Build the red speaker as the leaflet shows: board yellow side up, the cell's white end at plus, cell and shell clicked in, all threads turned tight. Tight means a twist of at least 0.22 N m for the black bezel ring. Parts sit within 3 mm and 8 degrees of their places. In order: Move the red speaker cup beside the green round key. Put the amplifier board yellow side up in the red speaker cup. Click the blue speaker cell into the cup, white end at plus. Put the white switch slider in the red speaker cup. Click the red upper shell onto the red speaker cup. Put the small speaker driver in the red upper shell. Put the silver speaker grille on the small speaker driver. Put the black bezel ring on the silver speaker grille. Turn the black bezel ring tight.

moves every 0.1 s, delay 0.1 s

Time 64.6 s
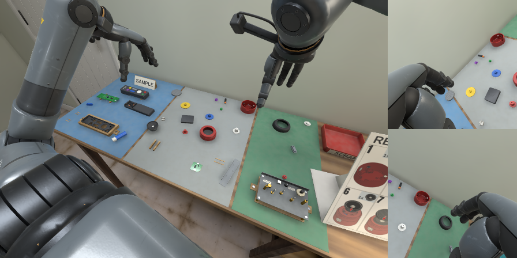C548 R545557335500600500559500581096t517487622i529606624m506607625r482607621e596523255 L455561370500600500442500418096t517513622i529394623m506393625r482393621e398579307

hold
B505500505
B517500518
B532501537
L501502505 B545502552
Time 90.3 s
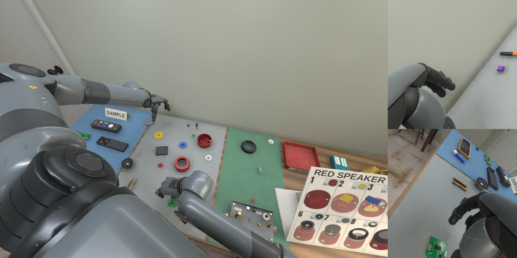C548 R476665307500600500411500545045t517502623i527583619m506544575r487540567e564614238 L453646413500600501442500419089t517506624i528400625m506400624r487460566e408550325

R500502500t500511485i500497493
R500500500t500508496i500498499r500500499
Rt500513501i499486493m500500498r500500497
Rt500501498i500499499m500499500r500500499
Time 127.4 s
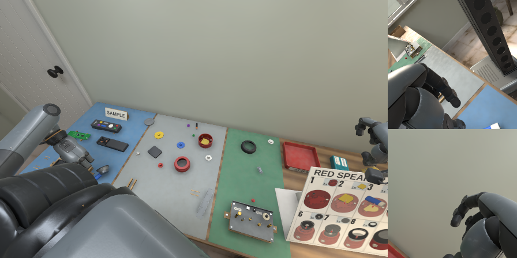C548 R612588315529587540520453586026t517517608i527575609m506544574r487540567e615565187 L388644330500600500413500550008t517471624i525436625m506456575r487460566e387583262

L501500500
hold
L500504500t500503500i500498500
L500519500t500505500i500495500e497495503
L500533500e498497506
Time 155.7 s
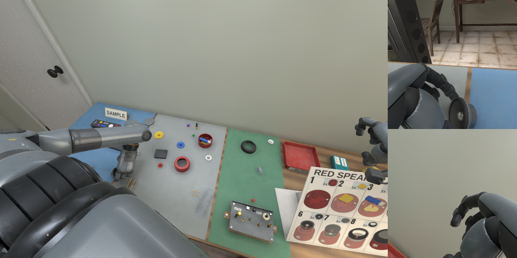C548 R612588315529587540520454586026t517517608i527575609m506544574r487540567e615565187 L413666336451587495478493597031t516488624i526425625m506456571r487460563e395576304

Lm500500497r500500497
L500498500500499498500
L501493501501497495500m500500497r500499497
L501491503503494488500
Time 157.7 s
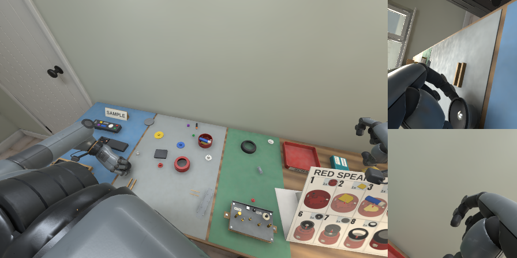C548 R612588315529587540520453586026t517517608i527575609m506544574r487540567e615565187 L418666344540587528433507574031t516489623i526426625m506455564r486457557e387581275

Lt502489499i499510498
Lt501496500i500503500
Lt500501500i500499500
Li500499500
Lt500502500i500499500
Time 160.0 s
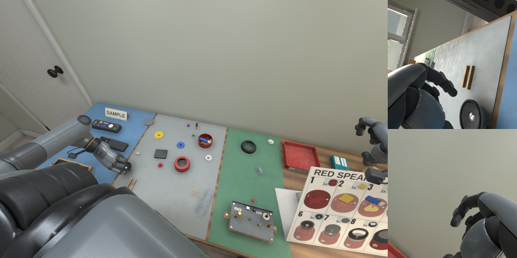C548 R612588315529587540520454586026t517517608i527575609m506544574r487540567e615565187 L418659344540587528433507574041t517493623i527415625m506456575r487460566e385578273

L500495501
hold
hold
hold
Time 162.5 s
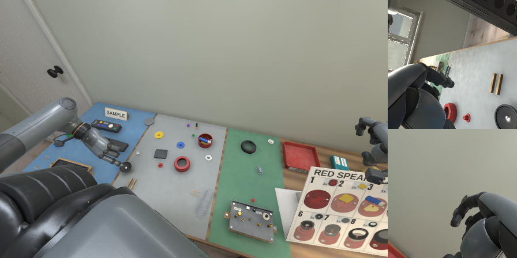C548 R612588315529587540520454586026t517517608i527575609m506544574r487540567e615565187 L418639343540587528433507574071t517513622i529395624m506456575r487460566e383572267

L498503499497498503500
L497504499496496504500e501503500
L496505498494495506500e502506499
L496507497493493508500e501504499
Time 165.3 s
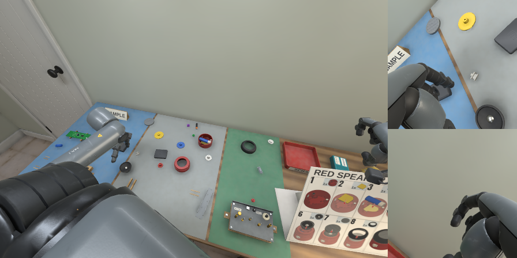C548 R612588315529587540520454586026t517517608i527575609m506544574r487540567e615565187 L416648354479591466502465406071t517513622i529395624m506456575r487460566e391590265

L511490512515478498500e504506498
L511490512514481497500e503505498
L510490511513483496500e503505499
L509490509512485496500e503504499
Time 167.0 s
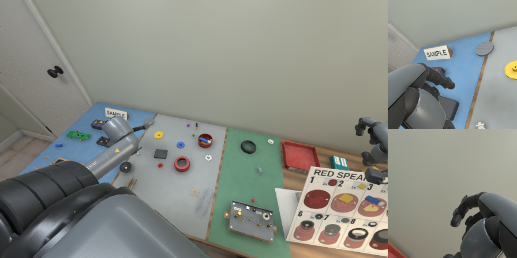C548 R612588315529587540520454586026t517517608i527575609m506544574r487540567e615565187 L425649365500600500551500414064t517509623i528400625m506456575r487460566e396597262

L500536500t500488493i499511492e507509500
L500523500t500489487i499512487
L501511500t500489487i499511487
Lt500489490i499511491
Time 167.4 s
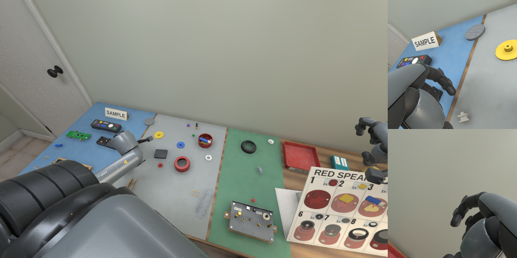C548 R612588315529587540520454586026t517517608i527575609m506544574r487540567e615565187 L425665365500600500550500414038t517492617i527417618m506456575r487460566e399601262

Lt500489495i499511496
Lt500491498i499509499
Lt500496500
Li500504500
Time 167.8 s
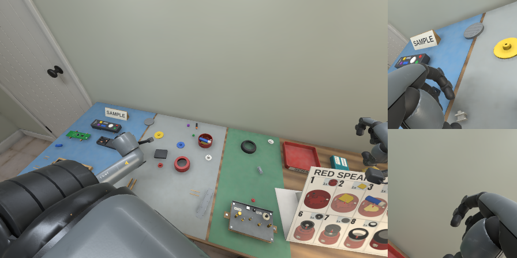C548 R612588315529587540520454586026t517517608i527575609m506544574r487540567e615565187 L425666365500600500550500414019t517479608i526430609m506456575r487460566e400601262

hold
Lt500499500
L499499500t500497500
L499486500t500499499i500502499
L500470500i500500499
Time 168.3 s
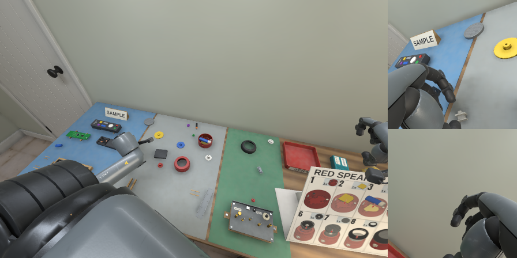C548 R612588315529587540520454586026t517517608i527575609m506544574r487540567e615565187 L425665365500600500550500414014t517476608i526434609m506456575r487460566e399601262

L500462499t500498500i500499500
L500461499t500498500e490488501
L500464500
L500467501
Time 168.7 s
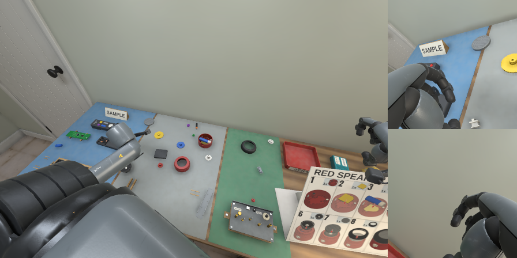C548 R612588315529587540520453586026t517517608i527575609m506544574r487540567e615565187 L425651364500600500551500414013t517474608i526434609m506456575r487460566e396598262

L500475500
L500483500
L500491500
hold
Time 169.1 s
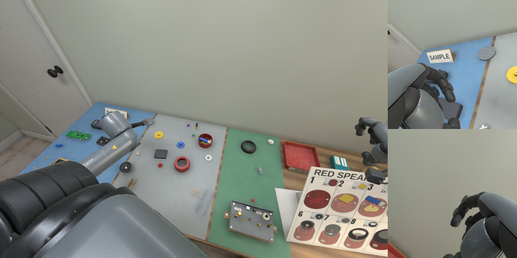C548 R612588315529587540520454586026t517517608i527575609m506544574r487540567e615565187 L425640364500600500550500414012t518473607i526433609m506456575r487460566e394595263

hold
L499500500
hold
hold
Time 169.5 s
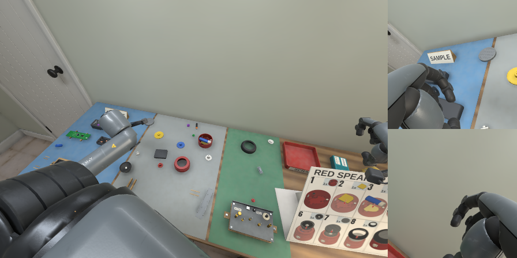C548 R612588315529587540520454586026t517517608i527575609m506544574r487540567e615565187 L425639364500600500550500414012t518473607i526433609m506456575r487460566e394595263

L501501499499502501500
L501503499497505502500
L501506498494507503500
L501508497492510503500e499499507
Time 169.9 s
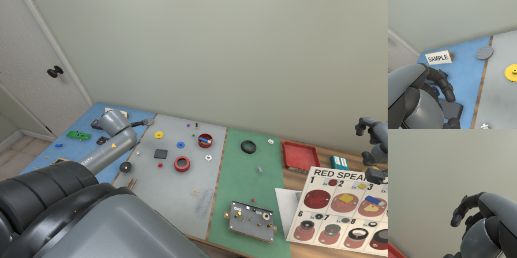C548 R612588315529587540520453586026t517517608i527575609m506544574r487540567e615565187 L425640364498600497546498411012t518473607i526433609m506456575r487460566e394594264

L502509497491513504500e500500507
L502511496489515505500e499499509
L502512495487518505500e498497512
L502512495486521505500e498496513
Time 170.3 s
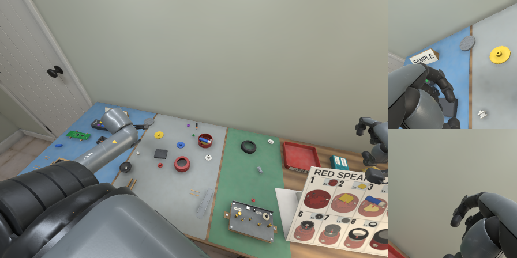C548 R612588315529587540520453586026t517517608i527575609m506544574r487540567e615565187 L426644362489598483528486405012t518473607i526433609m506456575r487460566e393594267

L501511495485524505500e498495514
L500511494484526505500e498495515
L500510494483528504500e498495516
L500508494483530503500e498494517
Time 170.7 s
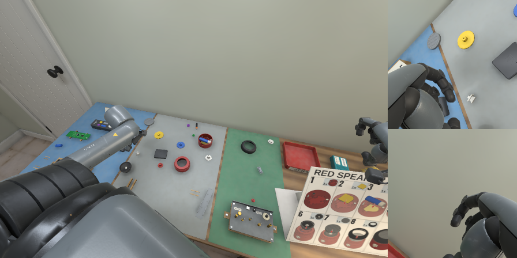C548 R612588315529587540520454586026t517517608i527575609m506544574r487540567e615565187 L426649359473591467495465406012t518473607i526433609m506456575r487460566e392592273

L499507495483532502500e498492517
L498506495483534501500e498491518
L498503496484536499500e499491518
L498501497484536497500e499491518
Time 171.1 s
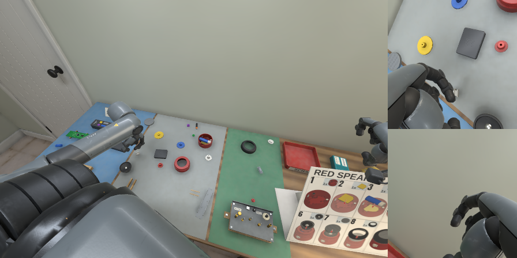C548 R612588315529587540520454586026t517517608i527575609m506544574r487540567e615565187 L425652357453580464455443431012t518473607i526433609m506456575r487460566e392589281

L499500499485537495500
L498500500486537494500
L496500500485536492500
L495500500484535491500e502486521
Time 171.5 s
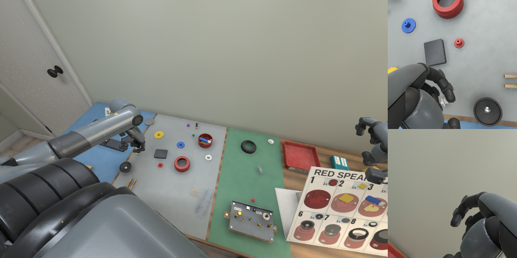C548 R612588315529587540520454586026t517517608i527575609m506544574r487540567e615565187 L423651357442577476425437479012t518473607i526433609m506456575r487460566e391584289

L495498502486534489500e502483522
L495496503487532487500e502483520
L496494503489530485500e502484518
L497492504491528484500e502484517
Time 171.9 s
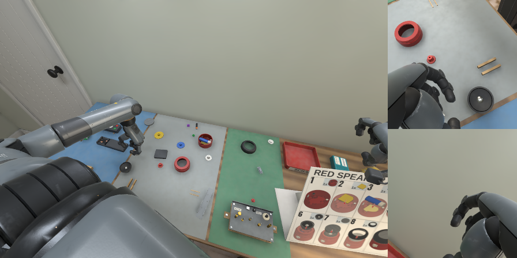C548 R612588315529587540520454586026t517517608i527575609m506544574r487540567e615565187 L422651358446583487418452531012t518473607i526433609m506456575r487460566e392578297

L499491506492526484500e503485515
L500490506494524483500e503485514
L501489507495521483500e503485512
L501489506497519484500e503486511
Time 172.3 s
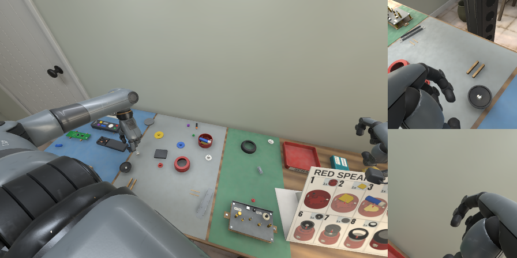C548 R612588315529587540520454586026t517517608i527575609m506544574r487540567e615565187 L422647360465594495428476565012t518473607i526433609m506456575r487460566e393570304

L502488506498516485500e503487510
L503489506499514485500e503489509
L503489506500512487500e502491506
L502490505500510489500e502492505
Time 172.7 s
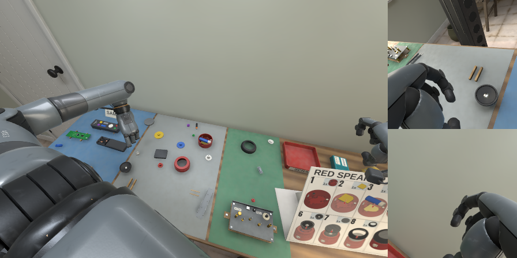C548 R612588315529587540520454586026t517517608i527575609m506544574r487540567e615565187 L424642363486599498442493581012t518473607i526433609m506456575r487460566e395565308

L502492504500508491500e502492505
L502494503501506493500e501494503
L502496502501504495500e501496503
L501497501500502497500
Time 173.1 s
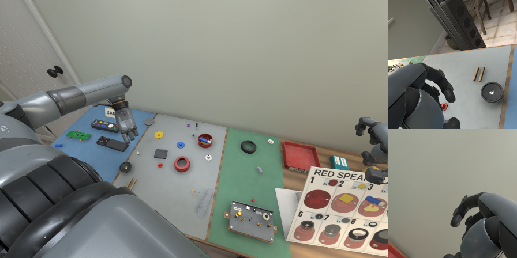C548 R612588315529587540520454586026t517517608i527575609m506544574r487540567e615565187 L426639365498600500451499587012t518473607i526433609m506456575r487460566e395562310

L500499501
hold
hold
hold
L500524499
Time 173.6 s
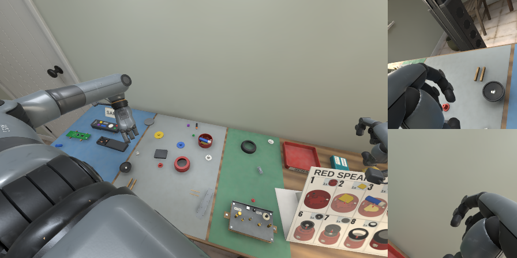C548 R612588315529587540520454586026t517517608i527575609m506544574r487540567e615565187 L426639365500600500452500587012t518473607i526433609m506456575r487460566e396561310

L500549500
L501557500
L501551501
L501538500
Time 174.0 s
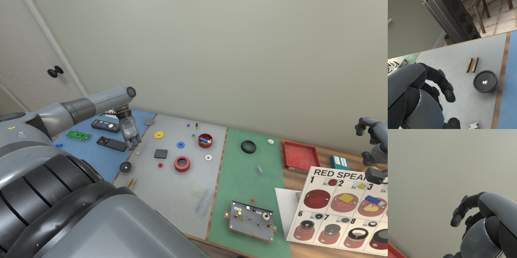C548 R612588315529587540520453586026t517517608i527575609m506544574r487540567e615565187 L426655365500600499451501587012t518473607i526433609m506456575r487460566e399573311

L501525499
L500511499
hold
L500500501
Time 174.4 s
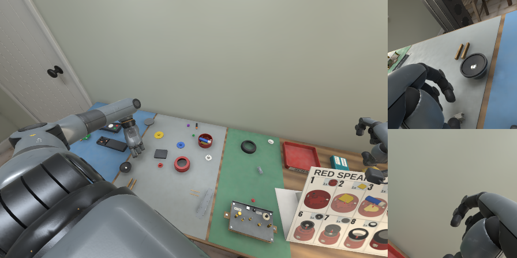C548 R612588315529587540520454586026t517517608i527575609m506544574r487540567e615565187 L426667365500600499451501587012t518473607i526433609m506456575r487460566e403580312

hold
L500500500
L500500500
L502505501
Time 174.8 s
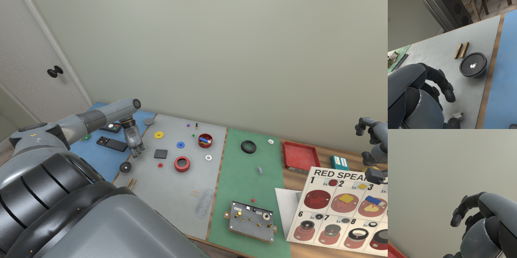C548 R612588315529587540520454586026t517517608i527575609m506544574r487540567e615565187 L426667365500600500451500587012t518473607i526433609m506456575r487460566e403580312

L505510502
L504512502
L502512501
L501510500
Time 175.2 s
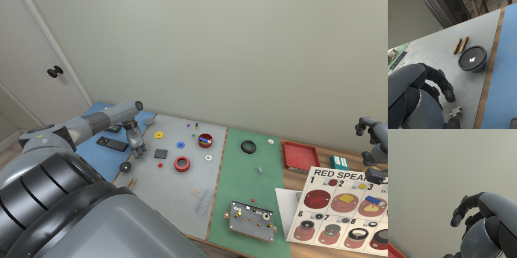C548 R612588315529587540520454586026t517517608i527575609m506544574r487540567e615565187 L427671366500600499451500587012t518473607i526433609m506456575r487460566e406583313

L500507500
hold
L500501500
Lt500498500i500503500
Lt500496500i500505500
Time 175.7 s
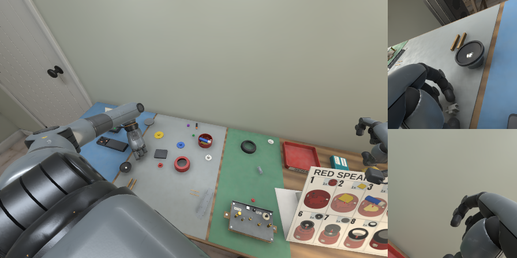C548 R612588315529587540520453586026t517517608i527575609m506544574r487540567e615565187 L427674366500600500451500587012t517473607i526433609m506456575r487460566e407585314

hold
Li500505500
Li500505500
Lt500498500
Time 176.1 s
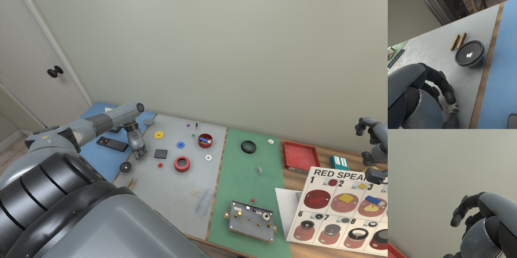C548 R612588315529587540520453586026t517517608i527575609m506544574r487540567e615565187 L427674366500600500451500587006t517470607i525438609m506456575r487460566e407585314

Li500505500
Lt500497500i500504500
Lt500501500i500501500
Lt500498499i500502498m500500497r500500498
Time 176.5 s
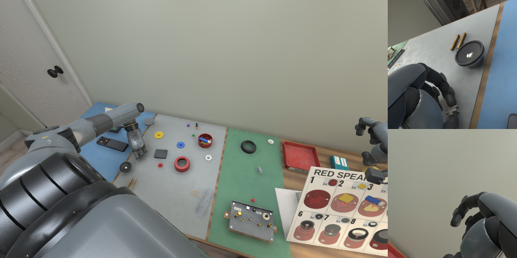C548 R612588315529587540520453586026t517517608i527575609m506544574r487540567e615565187 L427674366500600500451500587003t518469607i525442609m506456575r487460566e407585314

Lr500500497
Lt501496499i500504499m500500497
Lm500500497r500500497
Lm500500497r500500497
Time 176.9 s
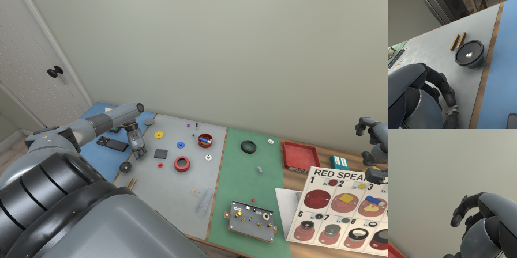C548 R612588315529587540520454586026t517517608i527575609m506544574r487540567e615565187 L427674366500600500451500587002t517469607i525443608m506456572r487460564e407585314

Lm500500497
L500500500t500496499m500500497r500500497
L501493500
L503485500500498500500i500503498m500500497r500499498
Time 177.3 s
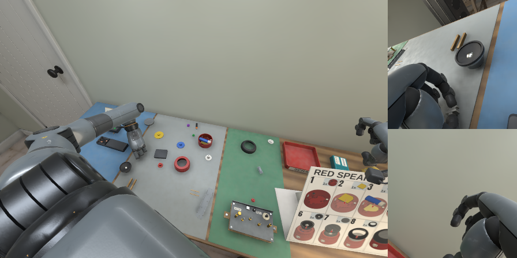C548 R612588315529587540520453586026t517517608i527575609m506544574r487540567e615565187 L427674366500600500451500587002t517469607i525443609m506456569r487460561e407585314

L508475500500492500500e487484496
L517469501499485499500e486481496
L527466503498476499500t501497499r500499499
L536468504497469499500
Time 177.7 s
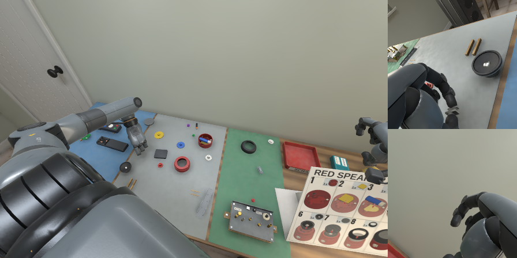C548 R612588315529587540520454586026t517517608i527575609m506544574r487540567e615565187 L431664366500600499442501581002t517468607i525443609m506456566r487459559e403579312

L541476505497465498500
L543485505498463497500
L544493505499462497500
L544498504499462497500e490495487
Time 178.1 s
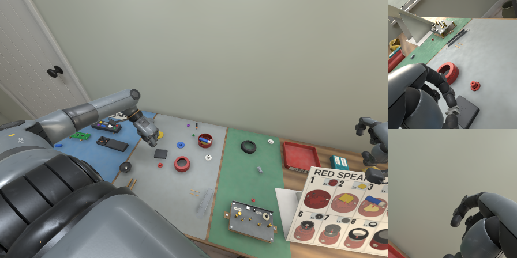C548 R612588315529587540520454586026t517517608i527575609m506544574r487540567e615565187 L448654368503600497410504543002t517468607i525443609m506456566r487458558e397574308

L544500504499461496500e491493489
L542501505499462496500
L535500504500469497500
L528500503501475498500
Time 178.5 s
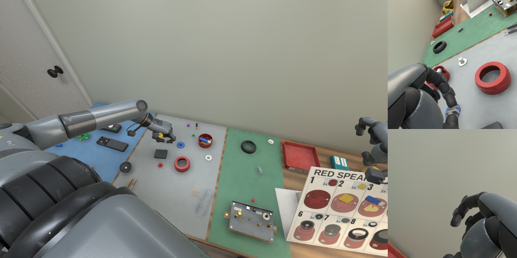C548 R612588315529587540520453586026t517517608i527575609m506544574r487540567e615565187 L467653370509600498401508488002t517468607i525443609m506456566r487458558e394572304

L524501503501478498500
L524501503501479498500
L526500501501480497500e502532486
L526499501502481497500e506556473
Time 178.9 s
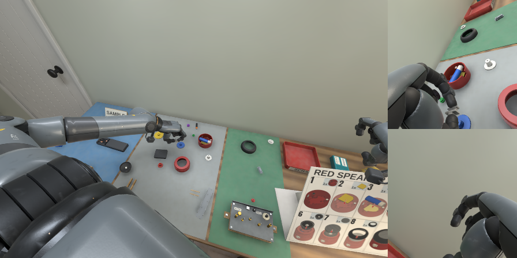C548 R612588315529587540520454586026t517517608i527575609m506544574r487540567e615565187 L478653372511599502411510456002t517468607i525443609m506456566r487458558e394568306

L523499503502480498500
L527500503502477499500
L534502505502471498500
L538507505502467498500
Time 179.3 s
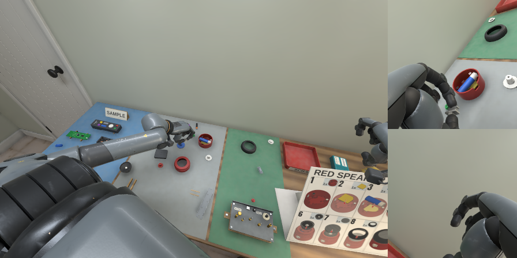C548 R612588315529587540520454586026t517517608i527575609m506544574r487540567e615565187 L489653373513599507429514431002t517468607i525443609m506456566r487458558e400593294

L537514504503466498500
L533519503503470499500
L524520501502478499500
L514516500501487500500
